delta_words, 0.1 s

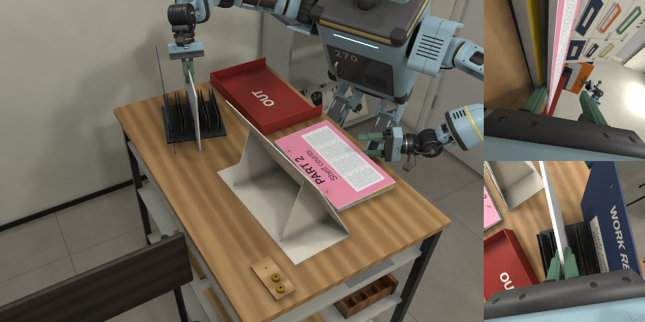R -174 831 1342, 9 93 -37, -98 0 -22, 5. L 387 963 1155, -98 14 11, -15 -99 -8, 61. Base. Camera 1020, 0 66 75, 100 0 0

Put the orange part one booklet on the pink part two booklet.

R right 1 up 14 tipaway 0 close 5 L right 28 up 7 near 4 close 1 B500500500
